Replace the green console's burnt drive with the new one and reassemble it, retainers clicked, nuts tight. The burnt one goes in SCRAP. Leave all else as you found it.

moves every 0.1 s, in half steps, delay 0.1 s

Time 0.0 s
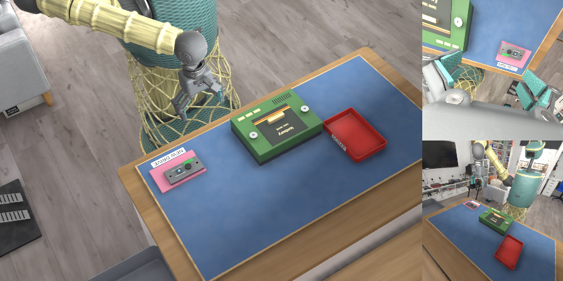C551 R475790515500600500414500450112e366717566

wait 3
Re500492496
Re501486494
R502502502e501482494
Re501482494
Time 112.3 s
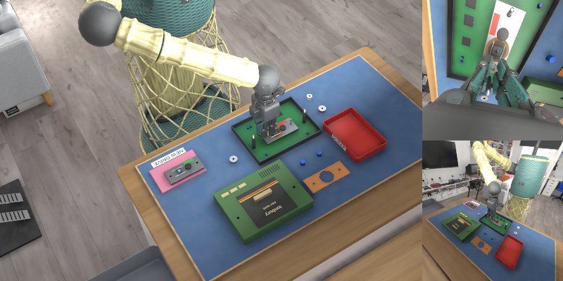C551 R522832527500600500547500412013e415718533

R442446495e431472506
R412468494e411480504
R398488496e401492503
R400504497
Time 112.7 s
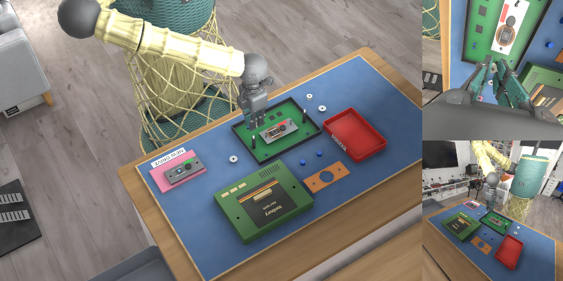C551 R508823526500600499547499412013e396714534

R406526495
R422546497
R446570498e467534490
R470580499e492542483
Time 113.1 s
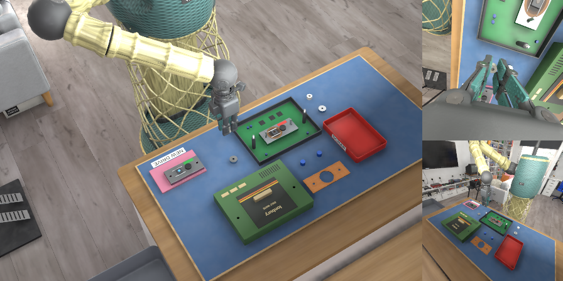C551 R489830525500600500547500412013e383718534

R488574501
R500556502500500500500
R502536502
R502520502
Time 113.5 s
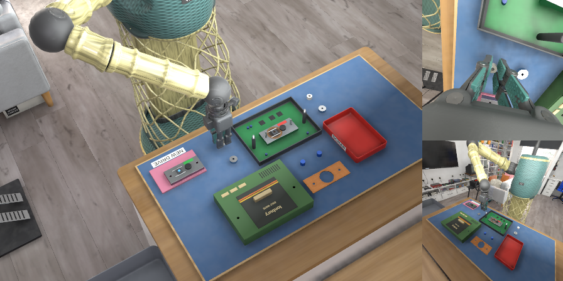C551 R487844525500600500547500412013e385723531

R500510500
hold
hold
R500502500500500500540
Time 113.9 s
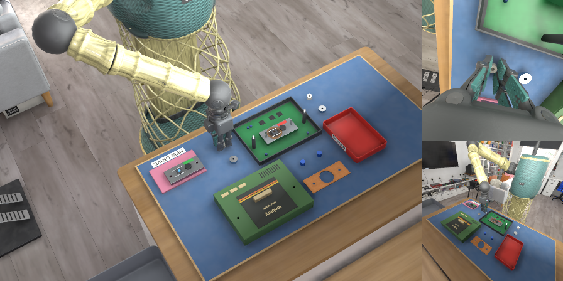C551 R487846525500600500547500412013e386724531

R500502500500500500540
R500502500500500500540
R500498500500500500534
hold
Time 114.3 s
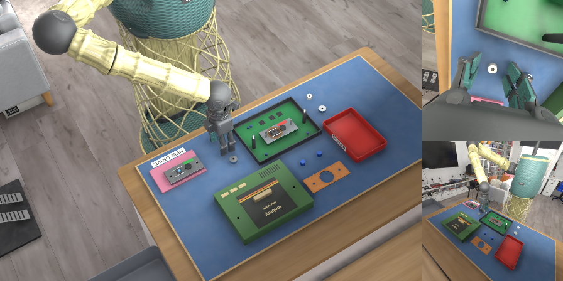C551 R487847525500600500547500412067e386724531

hold
R500494500
R502476500
R504450500e485484508
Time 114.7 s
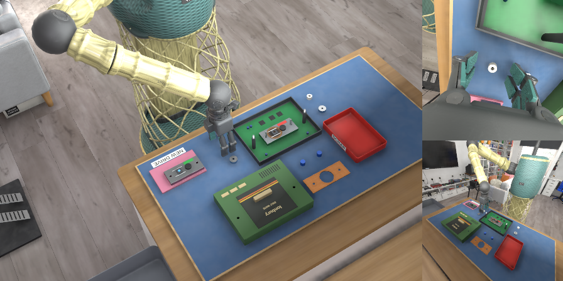C551 R487844525500600500547500412068e385722531

R508424503e482472514
R523412507e496462516
R551420510e529462513
R577440513e560472507
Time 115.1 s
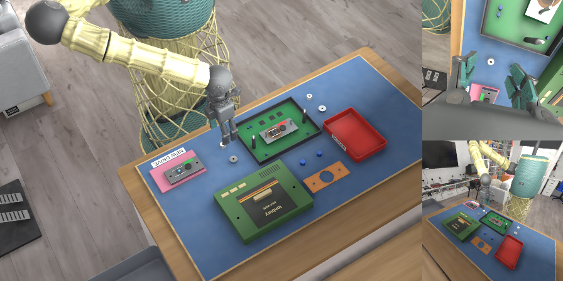C551 R492827526500600500547500412068e385715534

R595466515e584484502
R605484516e597492499
R607496518e603504498
R607504516e601512499
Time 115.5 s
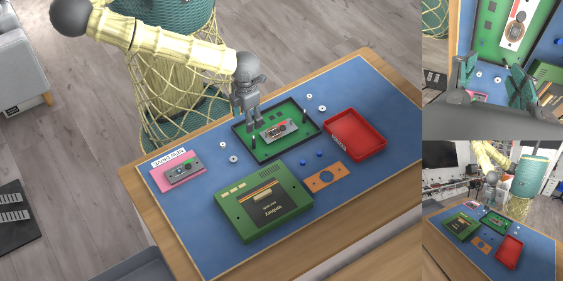C551 R514822529499600500547501412068e405713535

R603518518e600518501
R587532514e588524502
R557554509e563532497
R528568505e539538492
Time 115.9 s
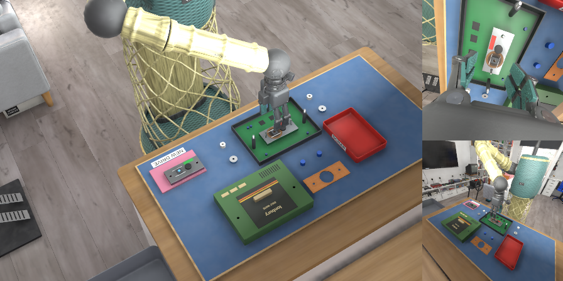C551 R532829533499600501547501412068e424719535

R506570501e521536490
R500560500e513530491
R500540500
R500522500
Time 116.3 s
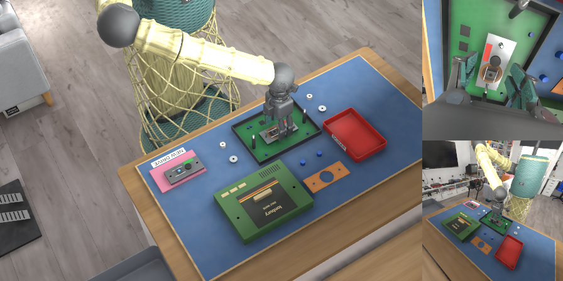C551 R533842533500600501548501412068e429725533

R498508500
R498504500
hold
hold
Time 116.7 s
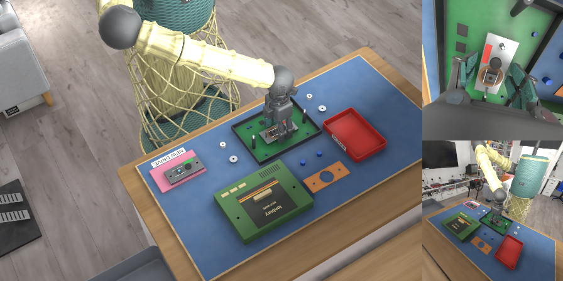C551 R533843533500600500547500412068e429726533

hold
R500498502500500500477
hold
hold
hold
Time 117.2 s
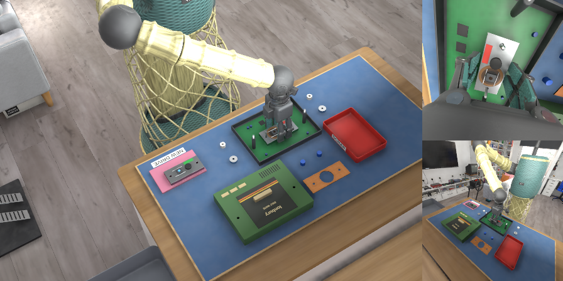C551 R533843533500600500547500412053e429726533

R500494500
R500478500
R502454500
R502430500500502500500e483468508
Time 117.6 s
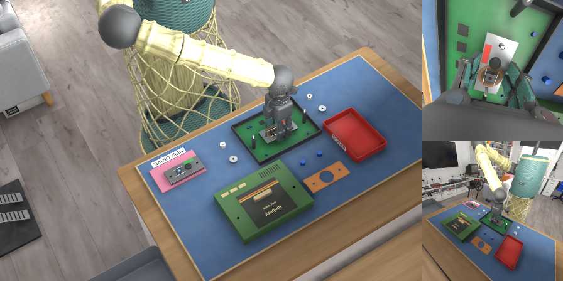C551 R533840533500600500547500412053e428723534

R510422499500512500500e489466511
R533432496500532500500e518466518
R561452495500552502500e552476524
R585470492500564502500e579488529
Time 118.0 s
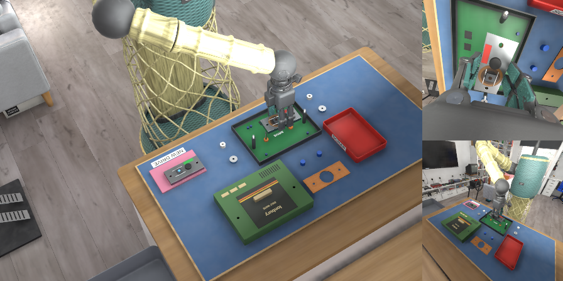C551 R538825532500600501532501405053e431716538

R600484489498568500500e595498533
R602492487498570500500e599508533
R602498487498570500500e603516536
R604500488498570500500e600520540
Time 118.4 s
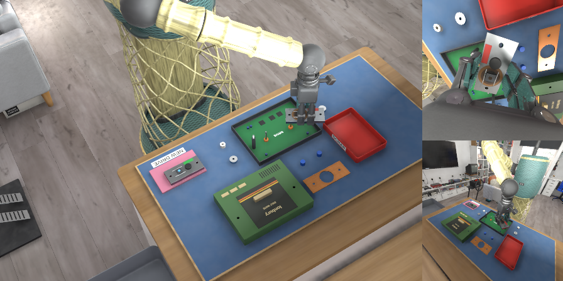C551 R559822530499600501481501402053e452718545

R604504488496570500500e600528544
R604510488496570500500
R598520489498568498500
R586538490498566498500
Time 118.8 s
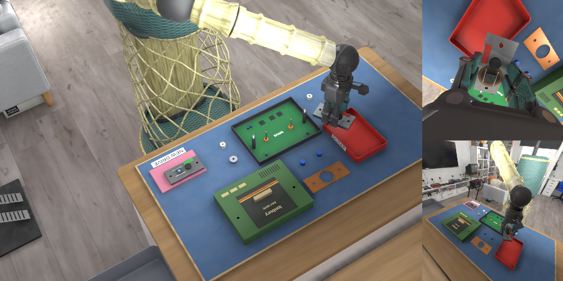C551 R581823528499600501434500425053e474726555

R565552491498556498500
R539556494498534500500e544556517
R517548496498514500500e522542504
R504534496
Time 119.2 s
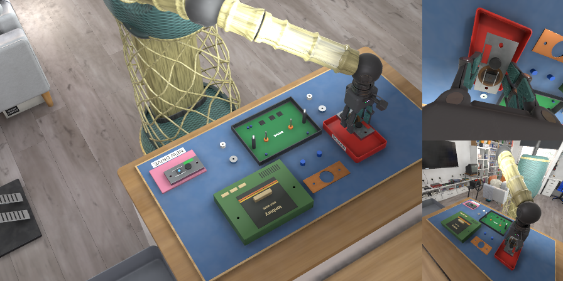C551 R594834526499600501413500451053e485738560

R500520500
R498510502
hold
R500500500
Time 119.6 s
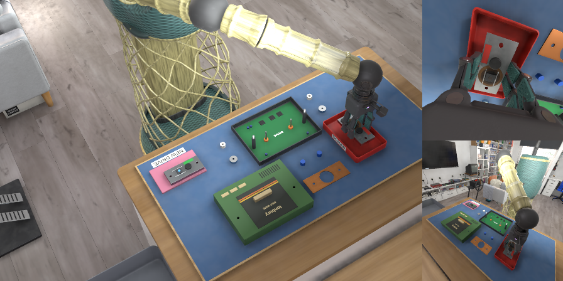C551 R594838526500600500412500452053e486740560

R500500500
hold
hold
hold
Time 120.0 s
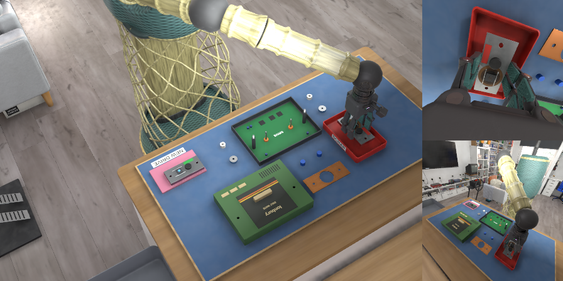C551 R594838526500600500412500452053e486740560

R498504500
R498508500500502500500
R498512502
R498510502
R498510502
